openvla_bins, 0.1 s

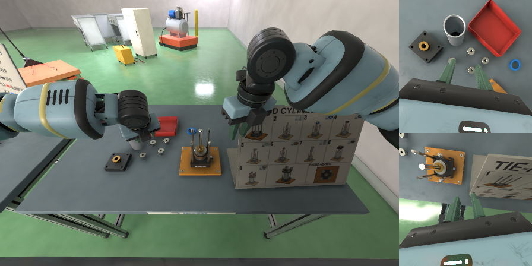R 111 2 388, -3 65 76, 94 -24 24, 26. L -210 14 516, -23 35 91, 86 -37 36, 45. Base. Head 0 45. Camera 502, 0 -71 -71

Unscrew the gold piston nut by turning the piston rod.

109 123 133 127 115 113 59 143 134 122 144 152 158 105 128 128 128 128 128
